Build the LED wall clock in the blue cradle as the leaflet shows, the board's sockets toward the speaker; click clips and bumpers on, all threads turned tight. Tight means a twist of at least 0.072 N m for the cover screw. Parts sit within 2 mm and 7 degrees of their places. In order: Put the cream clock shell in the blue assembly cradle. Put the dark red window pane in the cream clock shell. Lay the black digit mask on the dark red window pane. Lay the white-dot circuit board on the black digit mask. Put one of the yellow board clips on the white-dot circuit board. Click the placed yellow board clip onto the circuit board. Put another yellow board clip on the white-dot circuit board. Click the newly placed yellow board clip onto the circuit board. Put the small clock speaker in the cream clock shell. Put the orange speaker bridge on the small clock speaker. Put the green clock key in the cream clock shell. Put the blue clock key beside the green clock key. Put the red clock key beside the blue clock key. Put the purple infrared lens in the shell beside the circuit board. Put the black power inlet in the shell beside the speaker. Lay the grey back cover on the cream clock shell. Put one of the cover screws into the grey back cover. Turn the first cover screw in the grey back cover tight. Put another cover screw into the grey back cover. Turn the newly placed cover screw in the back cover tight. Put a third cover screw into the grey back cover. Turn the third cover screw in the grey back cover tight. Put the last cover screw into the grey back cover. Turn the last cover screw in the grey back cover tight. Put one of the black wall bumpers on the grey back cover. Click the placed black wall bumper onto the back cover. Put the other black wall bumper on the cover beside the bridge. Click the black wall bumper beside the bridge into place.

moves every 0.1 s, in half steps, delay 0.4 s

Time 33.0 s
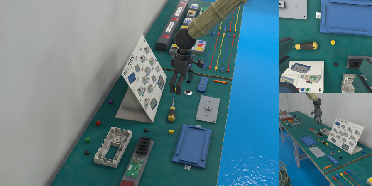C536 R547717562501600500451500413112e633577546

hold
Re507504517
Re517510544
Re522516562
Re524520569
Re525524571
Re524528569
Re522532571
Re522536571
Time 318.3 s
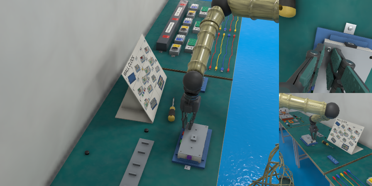C536 R558762553500600498597500474016e602659656

R510500509500396500500e490466496
R506498511500396500500e488462495
R505498512500396500500e488460495
R504500514500396500500e488464492
R501500514500396500500e490464494
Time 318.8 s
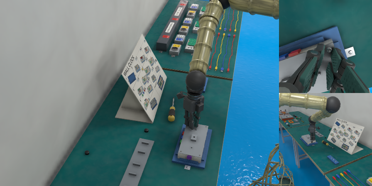C536 R562762554502600499575500567016e599650655

R498498514501396499500e487462491
R495500514501396499500e484464485
R491500513500398500500
R489502509500402500500e482466481
R492504506500420500484e486478485
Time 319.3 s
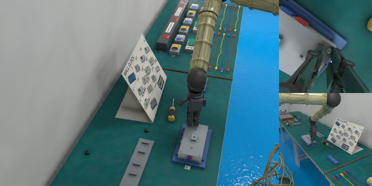C536 R563762557502600500486500599016e596639653

R496502504500456500500e492488491
hold
hold
R504502498501516499500
R507502495501552499500e508520509
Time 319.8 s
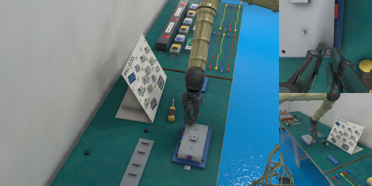C536 R561762560502600501414501550015e592630649

R511502491500584500500e515534516
R511502488500600500500
R510502485500604500500e516542515
R507502483499606499500e519546517
R505502483499606499500e515544510
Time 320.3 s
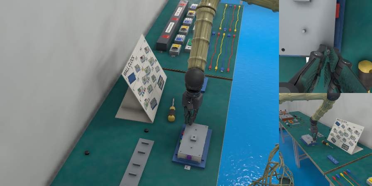C536 R561762560502600502419501559008e592631650

R502502483499604499500e513542509
R500502482499604499500e515542510
R496502483499606499500e513542506
R493502483499606499500e513542506
R491502486497606500500e514542505
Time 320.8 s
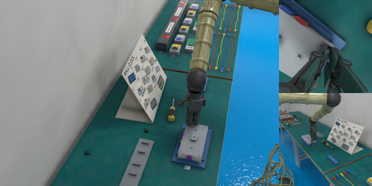C536 R563762557502600500502500600008e596641653

R488502487497606500500e513540504
R485502490497606500500e514538505
R485502492499606501500e516538506
R486502495499606501500e517540505
R483502498499608501500e520540507
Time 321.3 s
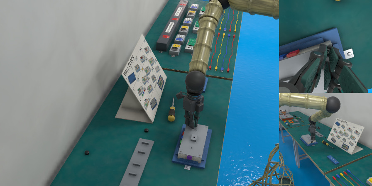C536 R561762554502600499584499554008e599651655

R485502502499612501500e520536507
R485502505499612501500e522534509
R488502508499612501500e525536509
R491502510500612503500e526536510
R494502513500612503500e527536508
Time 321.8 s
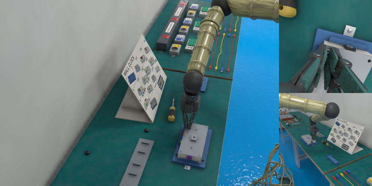C536 R557762553501600499591499458008e603661656

R496502513500610503500e527534508
R499502516500610503500e527530508
R504502517501612501500e530534508
R507502517501612501500e529532507
R509502514501608501500e527532506
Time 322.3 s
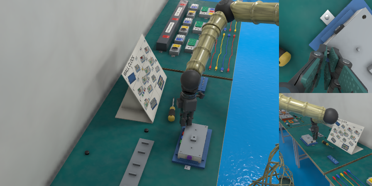C536 R555762556500600500521500402008e609670659

R512502511501606501500e527534503
R513502509503606500500e526534501
R516502506503604500500e524534500
R516502503503600500500e524532500
R513502504501574499500e518524498
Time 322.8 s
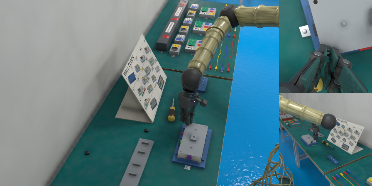C536 R556762560500600501421500439008e617678661

R507502504501536499500
hold
hold
R503502503503500500510
R503502503503500500508
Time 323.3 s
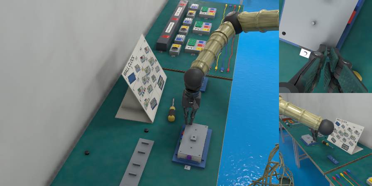C536 R559762561501600501403500522008e623686661

hold
hold
hold
hold
R500504500501494499500
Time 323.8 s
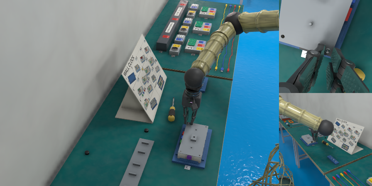C536 R560762561501600502404500527018e623686661

R494502500501464499500
R489500501500430500500e483478501
R486500501500408500500e480474501
R486500498500400500500e476468500
R486500495500398500500e474468496
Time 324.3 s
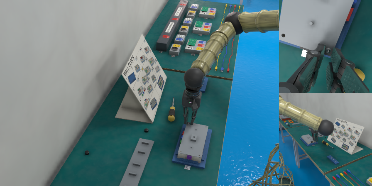C536 R560762561501600502402501522016e623686661

R487500491500398500500e474470496
R489500488500396500500e473470494
R492500485500396500500e474474493
R494500486500398500500e474470493
R498500485500398500500e474470493
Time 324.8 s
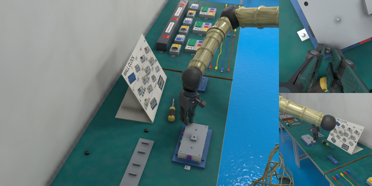C536 R556762560499600501421500438016e617679661

R501500484500396500500e477472493
R505500483500396500500e477472493
R506500484500398500500e477470493
R508498485500398500500e480472493
R509498490500398500500e483470495
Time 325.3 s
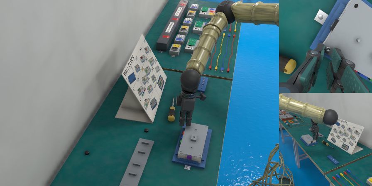C536 R554762556499600500507500400016e610670659

R512500492500398500500e483468495
R514502494500404500500e486474495
R511502494500416500484e489476498
R507504498500448500500
hold
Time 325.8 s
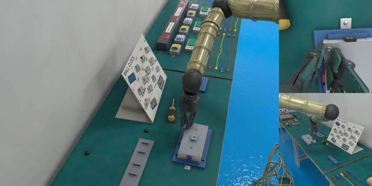C536 R556762553500600498586500449016e604663657

R500502500
R499502501500508500500
R493502502500538500500
R489502503500572500500e513528504
R486502506500592500500e520536507
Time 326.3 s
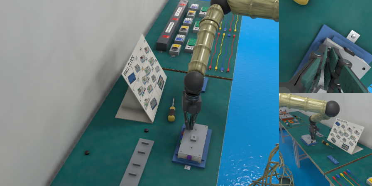C536 R559762552500600498600500497007e601657656

R488502508500602500500e520534507
R489502512500604500500e522532509
R492502512500604500500e522532509
R495502514500606500500e525532509
R498502514501606501500e525532509
